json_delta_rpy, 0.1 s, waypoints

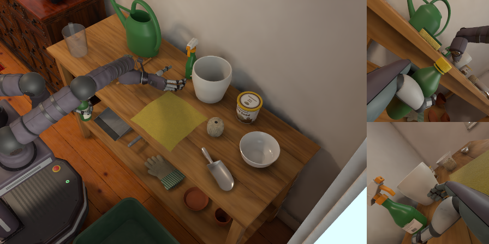R 860 -312 886, 98 -12 -18, -12 -99 0, 106, tips 15 -15 140, 21 105 141, 4 106 140, -13 106 136, -28 108 120. L 460 -91 736, 26 -95 -17, -97 -26 -2, 5, tips 16 -25 138, 21 -48 139, 4 -42 137, -12 -46 133, -28 -68 120. Camera -29 -1220 2106, 45 43 -79, 71 -70 2

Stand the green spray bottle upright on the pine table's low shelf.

{"right": {"position": {"x": 33.4, "y": 7.1, "z": -4.5}, "rotation": {"roll": 0.1, "pitch": 0.0, "yaw": 1.7}, "grip": 0.86, "thumb": {"thumb_x": 0.0, "thumb_y": 5.0, "thumb_z": 0.0}, "index": {"index_x": 0.0, "index_y": -5.0, "index_z": 0.0}, "middle": {"middle_x": 0.0, "middle_y": -5.0, "middle_z": 0.0}, "ring": {"ring_x": 0.0, "ring_y": -5.0, "ring_z": 0.0}, "little": {"little_x": 0.0, "little_y": -7.0, "little_z": 1.0}}, "left": {"position": {"x": -0.8, "y": -0.4, "z": 1.1}, "rotation": {"roll": 0.4, "pitch": 0.5, "yaw": 0.0}, "grip": 0.00, "thumb": {"thumb_x": 2.3, "thumb_y": -17.0, "thumb_z": -3.7}, "index": {"index_x": -0.9, "index_y": 8.1, "index_z": -2.9}, "middle": {"middle_x": 0.0, "middle_y": 0.1, "middle_z": 0.4}, "ring": {"ring_x": 0.3, "ring_y": 1.8, "ring_z": -1.3}, "little": {"little_x": 0.6, "little_y": 2.0, "little_z": -0.8}}}
